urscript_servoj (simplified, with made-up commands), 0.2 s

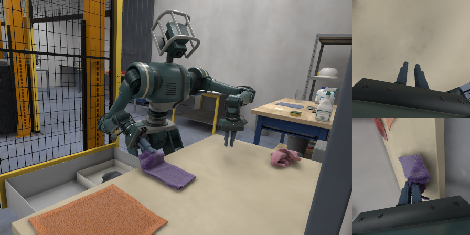R joints -33 14 34 141 -126 58 -114, 354 -333 219, 86 18 -48, -47 -10 -88, 5. L joints 81 27 -88 99 -99 89 -140, 442 70 208, 1 0 -100, -54 -84 -1, 18. Torso joints 376. Base. Camera 1024 -820 568, -72 65 -24, 66 75 8
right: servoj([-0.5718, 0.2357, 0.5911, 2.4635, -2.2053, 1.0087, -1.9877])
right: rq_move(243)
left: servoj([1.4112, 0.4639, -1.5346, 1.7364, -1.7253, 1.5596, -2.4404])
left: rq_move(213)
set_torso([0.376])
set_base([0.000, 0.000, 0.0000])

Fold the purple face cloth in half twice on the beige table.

right: servoj([-0.4315, 0.3569, 0.5408, 2.4807, -2.3174, 1.2366, -1.7792])
right: rq_move(255)
set_base([0.000, 0.000, -0.0003])
